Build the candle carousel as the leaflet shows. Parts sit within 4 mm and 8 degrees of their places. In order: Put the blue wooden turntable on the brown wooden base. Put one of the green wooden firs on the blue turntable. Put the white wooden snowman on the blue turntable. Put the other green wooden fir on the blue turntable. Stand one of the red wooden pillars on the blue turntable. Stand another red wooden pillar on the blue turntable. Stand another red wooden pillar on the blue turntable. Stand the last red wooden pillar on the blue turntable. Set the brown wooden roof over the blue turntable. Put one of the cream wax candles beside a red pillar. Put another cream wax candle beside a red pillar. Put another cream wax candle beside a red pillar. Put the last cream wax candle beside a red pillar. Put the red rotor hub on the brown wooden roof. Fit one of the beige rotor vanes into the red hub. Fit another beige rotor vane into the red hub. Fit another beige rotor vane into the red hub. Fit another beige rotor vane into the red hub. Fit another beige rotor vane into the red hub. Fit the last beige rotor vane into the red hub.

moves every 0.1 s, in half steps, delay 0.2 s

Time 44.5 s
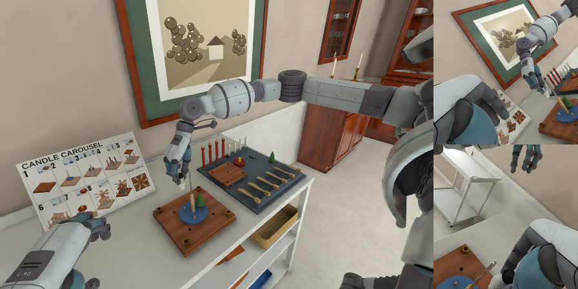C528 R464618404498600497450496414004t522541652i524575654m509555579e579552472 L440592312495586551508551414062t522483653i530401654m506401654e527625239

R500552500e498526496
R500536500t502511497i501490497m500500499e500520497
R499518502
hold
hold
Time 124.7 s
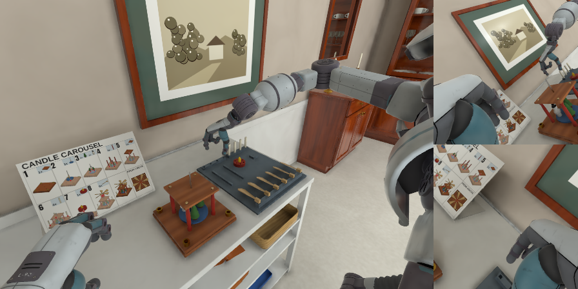C528 R498620467495600501413495549043t522516654i522604655m509555593e626544501 L440592312495586551508551415062t522483653i530401654m506401654e528625239

R539518604500478500500t499509500i500489500e572508517
R539516602500478500500t500509500i501489500e568504513
R539516602501480498500t500501499i500496499m500500499e560506510
R537516600501482498500t501512497i502486497m500500497e550508507
R535520594500484500500t500501500i500498500m499500500e541512506
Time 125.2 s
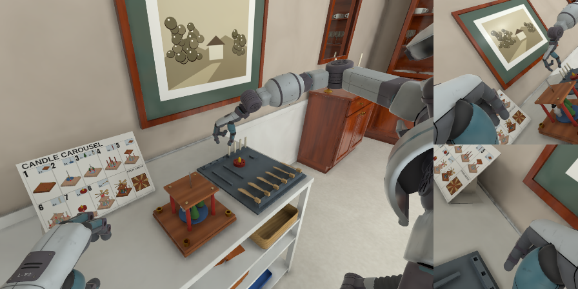C528 R509624494495600501405495530022t521529654i522588655m509554593e646546506 L440592312495586551508551415062t522483653i530401654m506401654e527625239

R530522577500488500500t500502501i500499501m500500501e535512504
R522520561502492501500t500499501i500501501m500500501e523512502
R514520538t501514497i502486497m500500497
R508522519501498498500t500501500i500499500m499500500
Ri499503501m500500501
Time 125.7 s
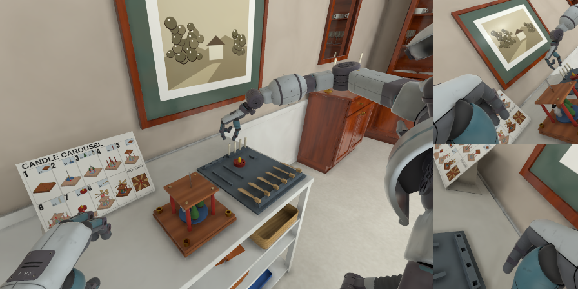C528 R517629514495600501402495518016t522532653i523583654m509554593e656548507 L440592312495586551508551415062t522483653i530401654m506401654e527625239

hold
hold
R500500500
R500504500i500501500
R500512500
R500524500
